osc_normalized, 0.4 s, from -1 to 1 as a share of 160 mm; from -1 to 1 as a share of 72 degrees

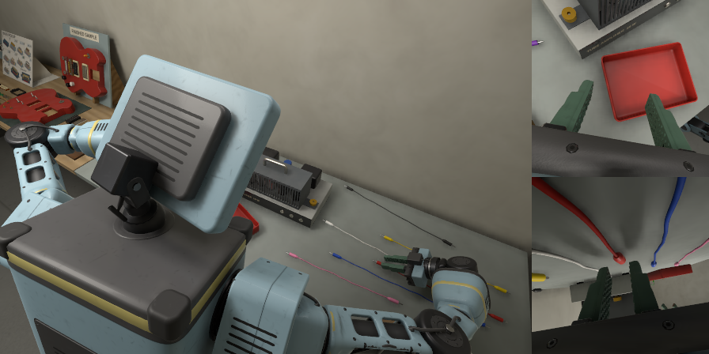R 455 -506 28, 17 81 -56, -98 20 -1, 22. L 437 167 195, 34 -48 -81, -82 -58 0, 60. Base. Camera -112 -315 864, 66 28 -70, 38 -93 -1

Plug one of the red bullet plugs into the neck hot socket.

[-0.001, 0.027, -0.084, 0.000, 0.000, 0.000, 0.60, 0.000, 0.000, 0.000, 0.000, 0.000, 0.000, -0.10, 0.000, 0.000, 0.000]
